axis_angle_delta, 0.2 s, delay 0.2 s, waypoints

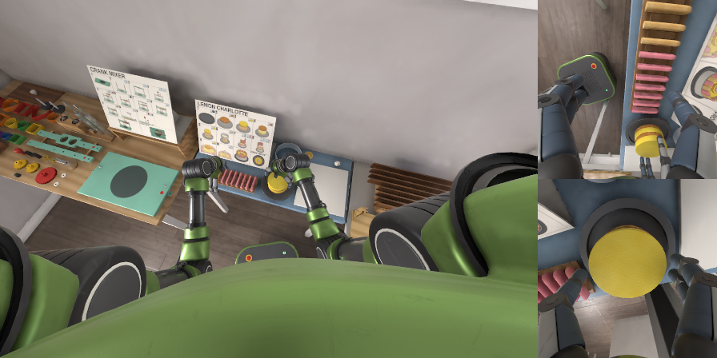R 473 -110 84, 0 0 -100, -56 -83 0, 114, tips 0 -66 146, 12 65 147, -12 65 147. L 485 166 143, 0 0 -100, 91 -42 0, 116, tips 0 67 145, 12 -66 146, -12 -66 146. Base. Camera 93 -8 933, 41 -6 -91, -14 -99 0

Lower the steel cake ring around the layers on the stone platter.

right position: 0.0 0.0 1.5; rotation: -0.14 -0.03 -0.99 0.5; gripper: 11.8; thumb: 0.0 -0.2 0.0; index: 0.0 0.3 0.0; middle: 0.0 0.2 0.0
left position: 0.0 0.0 0.0; rotation: -0.92 0.11 0.37 0.1; gripper: 11.6; thumb: 0.0 0.0 0.0; index: 0.0 0.0 0.0; middle: 0.0 0.0 0.0
base: 0.0 0.0 0.0
